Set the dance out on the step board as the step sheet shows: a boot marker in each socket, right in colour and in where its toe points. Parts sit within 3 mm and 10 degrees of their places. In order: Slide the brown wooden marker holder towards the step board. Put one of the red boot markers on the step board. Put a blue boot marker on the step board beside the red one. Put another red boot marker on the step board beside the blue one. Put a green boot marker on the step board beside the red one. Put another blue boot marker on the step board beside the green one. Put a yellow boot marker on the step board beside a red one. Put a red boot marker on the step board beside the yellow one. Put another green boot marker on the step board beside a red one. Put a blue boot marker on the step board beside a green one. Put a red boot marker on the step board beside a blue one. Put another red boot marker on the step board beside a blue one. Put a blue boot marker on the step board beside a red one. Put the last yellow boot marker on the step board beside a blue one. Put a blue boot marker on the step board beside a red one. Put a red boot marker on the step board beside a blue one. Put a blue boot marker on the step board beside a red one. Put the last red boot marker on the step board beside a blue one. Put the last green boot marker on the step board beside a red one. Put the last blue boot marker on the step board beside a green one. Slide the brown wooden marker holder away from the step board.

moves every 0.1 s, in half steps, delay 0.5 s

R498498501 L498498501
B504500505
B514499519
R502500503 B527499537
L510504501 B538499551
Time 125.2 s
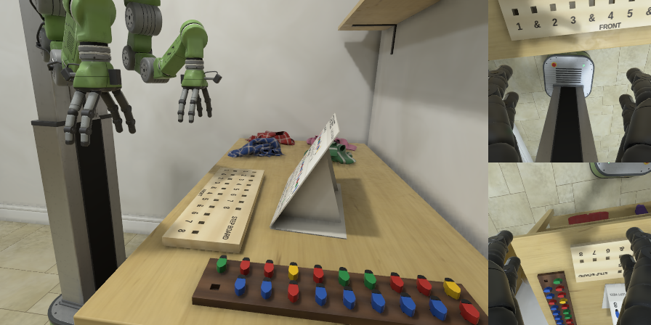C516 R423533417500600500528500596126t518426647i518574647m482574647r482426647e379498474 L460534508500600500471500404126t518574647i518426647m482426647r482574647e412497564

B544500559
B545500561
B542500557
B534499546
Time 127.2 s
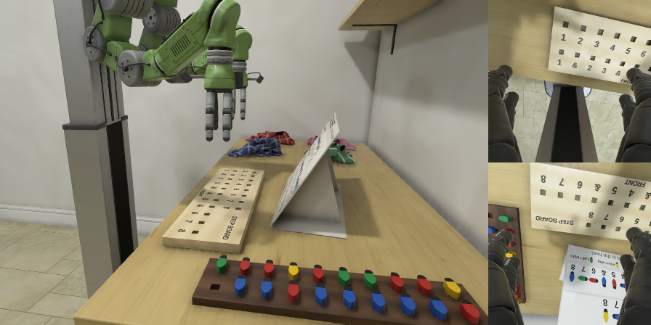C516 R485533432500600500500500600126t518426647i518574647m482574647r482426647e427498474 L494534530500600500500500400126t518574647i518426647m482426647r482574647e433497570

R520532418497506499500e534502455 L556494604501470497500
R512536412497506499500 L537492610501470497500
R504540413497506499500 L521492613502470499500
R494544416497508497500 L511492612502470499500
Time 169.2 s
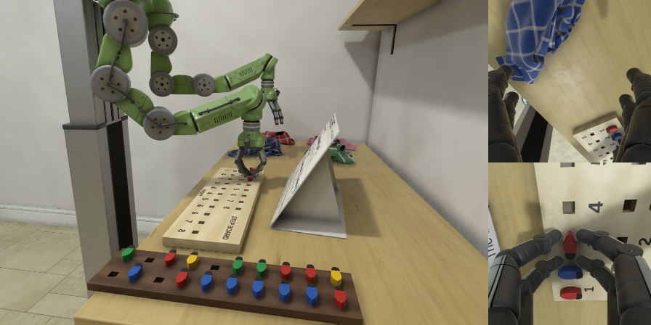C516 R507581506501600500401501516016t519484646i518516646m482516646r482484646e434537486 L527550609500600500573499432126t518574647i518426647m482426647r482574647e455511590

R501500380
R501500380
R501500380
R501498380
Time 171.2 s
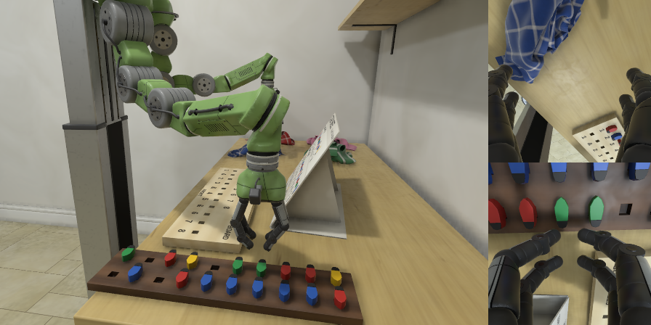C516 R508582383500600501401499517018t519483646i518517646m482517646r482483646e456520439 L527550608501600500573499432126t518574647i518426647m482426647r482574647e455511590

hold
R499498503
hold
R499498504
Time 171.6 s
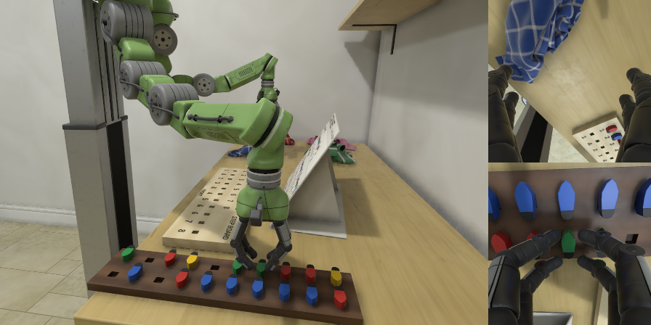C516 R509585377500600500401500517018t519483646i518517646m482517646r482483646e457518435 L527550608500600500573500432126t518574647i518426647m482426647r482574647e455511590

hold
hold
hold
R499510503t500504500i500496500m500496500r500504500
R499522503
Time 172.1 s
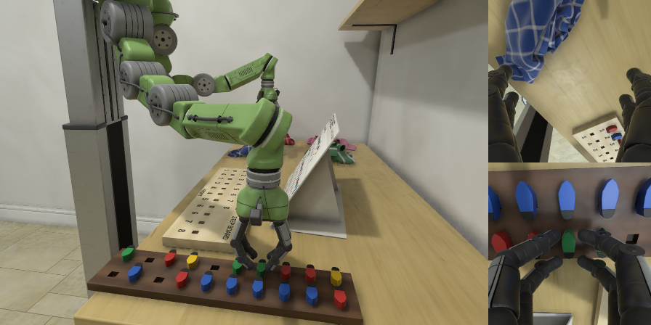C516 R509585378500600500401500517018t519483646i518517646m482517646r482483646e457519436 L527550608500600500573500432126t518574647i518426647m482426647r482574647e455511590

R499518503t500504500r500504500
R498506501t500504500i500496500m500496500r500504500
R498500501t500504500i500496500m500496500r500504500
Rt500504500i500496500m500501500r500504500
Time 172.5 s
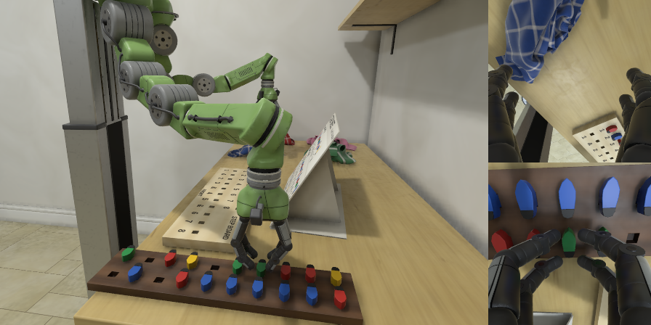C516 R509586378500600500401500517017t519484646i518517646m482516646r482484646e457519436 L527550608500600500573500432126t518574647i518426647m482426647r482574647e455511590

Rt500501499i500497499m500497499r500503499
R499496503t500505497i500491496m500490496r500509496
R499486503t500509495i500485493m500483493r500514493
R499470503t500510496i500485493m500483493r500515493
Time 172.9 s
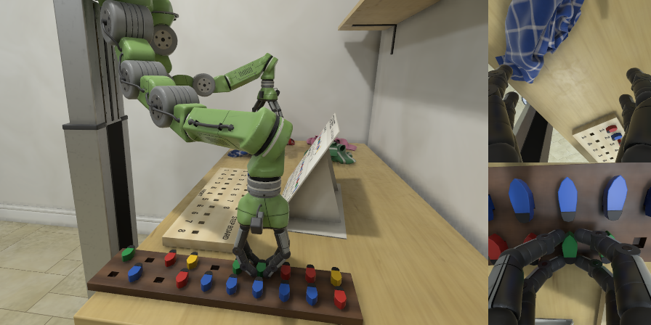C516 R509589378500600500401500517008t519489646i518513646m482512647r482488647e457520435 L527550608500600500573500432126t518574647i518426647m482426647r482574647e455511590

R497456503
R497446505m500485493
R496452514
R497464530
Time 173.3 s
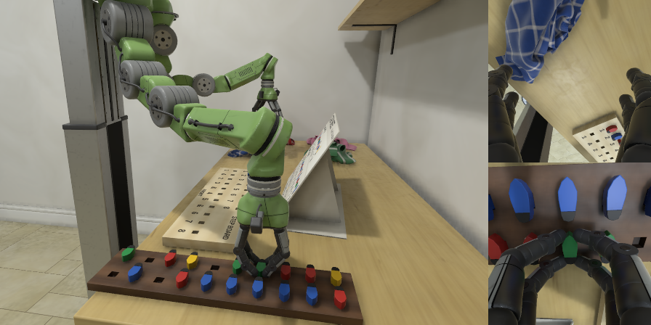C516 R509588378500600500401500517005t519490646i518511646m482512646r482490646e457519436 L527550608500600500573500432126t518574647i518426647m482426647r482574647e455511590

R496476554501500502500
R495484577
R494492601
R494496618
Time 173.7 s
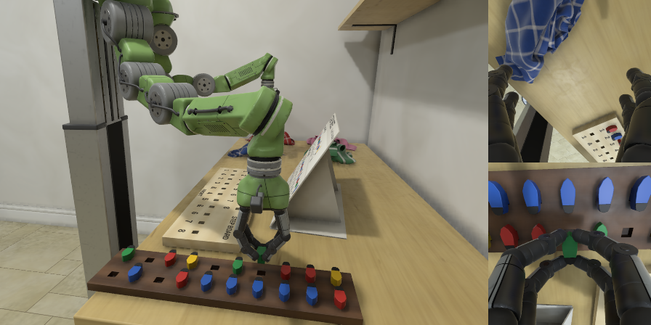C516 R509578379501600500401501517004t519490646i518511646m482511646r482490646e457518437 L527550608500600500573500432126t518574647i518426647m482426647r482574647e455511590

R493498622
R493500622
R493502622
R493502622
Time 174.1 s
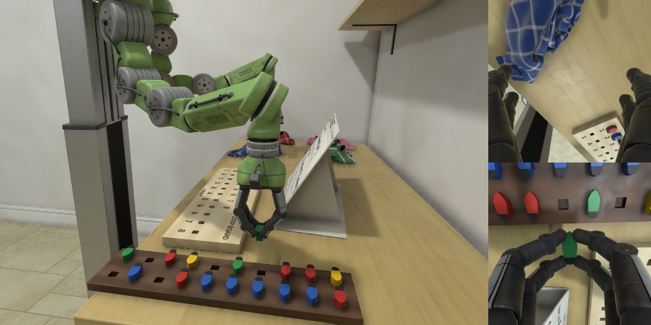C516 R509574395500600499401501517004t519490646i518511646m482511646r482490646e452522448 L527550608500600500573500432126t518574647i518426647m482426647r482574647e455511590

R493500624
R493500624
R493502622
R492502620
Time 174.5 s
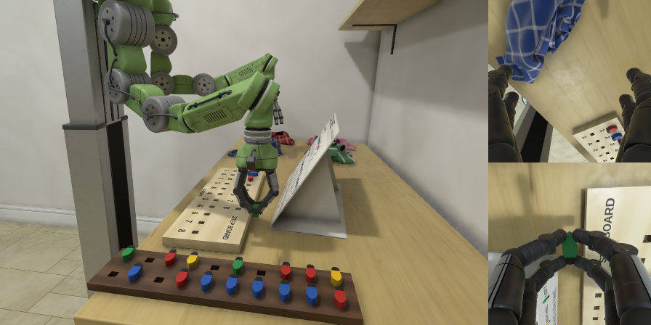C516 R507574422501600499401501517004t519490646i518511646m482511646r482490646e444528464 L527550609500600500573500432126t518574647i518426647m482426647r482574647e455511590

R493502622
R493502622
R493502622503498501500
R494502618
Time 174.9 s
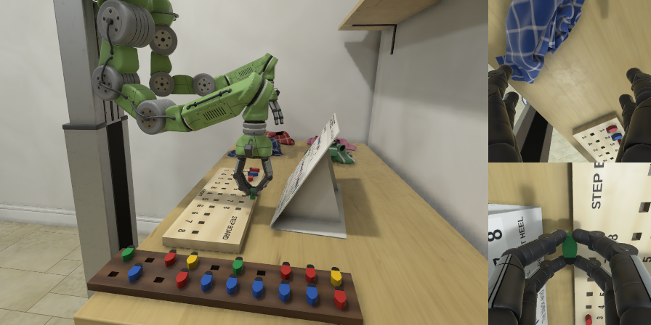C516 R507574449500600499401501517004t519490646i518511646m482511646r482490646e436531474 L527550609500600500573500432126t518574647i518426647m482426647r482574647e455511590

R494514607
R495526588502500499500
R495536563
R496536539
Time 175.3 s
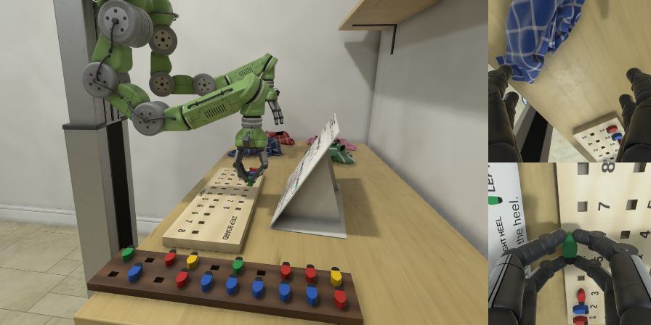C516 R506574475500600499401500517004t519490646i518511646m482511646r482490646e431533480 L527550609500600500573500432126t518574647i518426647m482426647r482574647e455511590

R498522520
hold
R498500501
R497500499
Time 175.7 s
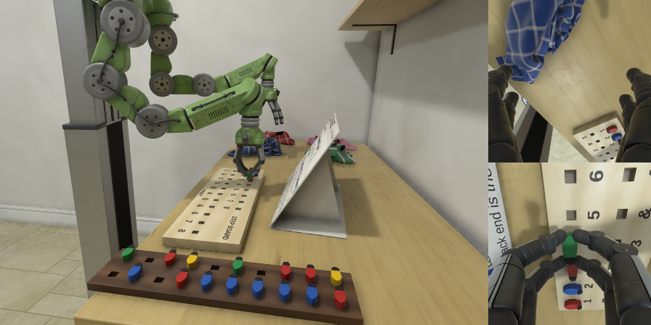C516 R505579494500600499401500516004t519490646i518511646m482511646r482490646e431536483 L527550609500600500573500432126t518574647i518426647m482426647r482574647e455511590

hold
hold
hold
R499500496
